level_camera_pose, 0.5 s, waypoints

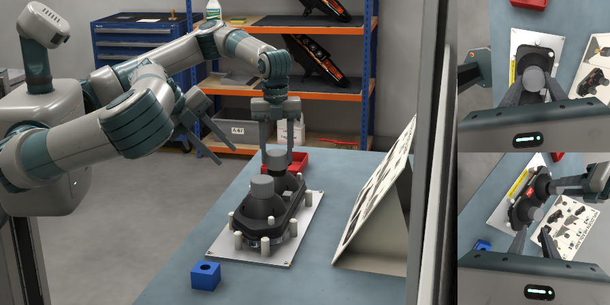R -37 527 1394, 61 78 17, 75 -63 20, 36. L 101 619 1578, 0 100 0, 100 0 -4, 58. Camera 775, -2 35 94, 100 5 0
R491632599561578517575437520036 L525655644500600500600500496058

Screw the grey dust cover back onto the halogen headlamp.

R491632599560578518575437520036 L525658644500600500600500496048
